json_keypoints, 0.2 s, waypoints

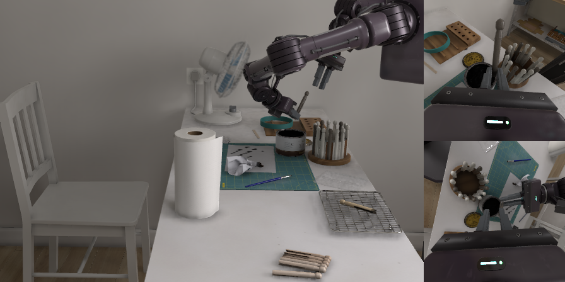R 384 -11 259, 13 42 -90, 39 81 44, 21. L 434 66 155, -22 -80 -56, -97 25 2, 11. Base. Camera -503 1811 687, 57 -76 -31, -80 -60 0
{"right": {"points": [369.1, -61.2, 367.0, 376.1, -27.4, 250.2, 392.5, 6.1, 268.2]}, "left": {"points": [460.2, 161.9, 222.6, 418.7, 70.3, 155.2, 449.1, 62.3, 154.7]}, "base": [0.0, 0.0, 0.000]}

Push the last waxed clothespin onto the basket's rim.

{"right": {"points": [379.9, -68.6, 373.2, 385.3, -28.7, 258.3, 407.0, 1.1, 277.1]}, "left": {"points": [446.8, 158.0, 216.0, 409.1, 59.9, 157.2, 428.3, 54.6, 157.1]}, "base": [0.2, 0.1, 0.000]}
